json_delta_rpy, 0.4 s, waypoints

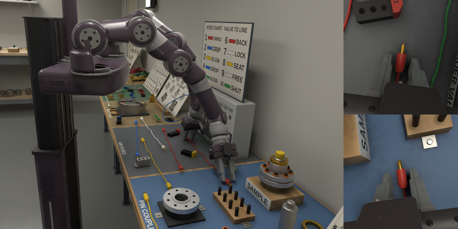R 542 -215 19, 15 -55 -82, -96 -28 2, 29. L 429 156 18, -13 40 -91, 96 29 -1, 29. Base. Camera 297 -1110 550, 3 95 -31, 100 -2 4

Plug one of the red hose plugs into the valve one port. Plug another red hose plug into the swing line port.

{"right": {"position": {"x": 0.0, "y": -0.2, "z": -1.5}, "rotation": {"roll": 0.0, "pitch": -0.6, "yaw": 0.7}}, "left": {"position": {"x": -0.3, "y": 0.2, "z": -1.7}, "rotation": {"roll": 0.4, "pitch": -0.3, "yaw": -0.1}}, "base": {"forward": 0.2, "left": -0.5, "turn_left": -0.1}}
